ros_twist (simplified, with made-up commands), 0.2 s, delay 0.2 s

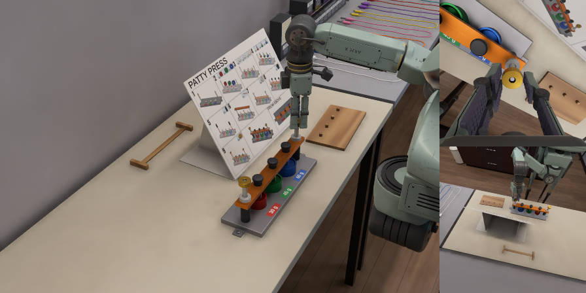R 582 -281 1009, 0 -1 -100, 55 -84 1, 32. Base. Camera 110 853 1756, 44 -70 -56, -86 -51 -4

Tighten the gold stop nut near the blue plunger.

twist: {linear: {x: -0.005, y: 0.010, z: 0.000}, angular: {x: 0.00, y: 0.00, z: 1.26}}
gripper: {position: 0.043}
cmd_vel: {linear: {x: 0.000, y: 0.000}, angular: {z: 0.00}}
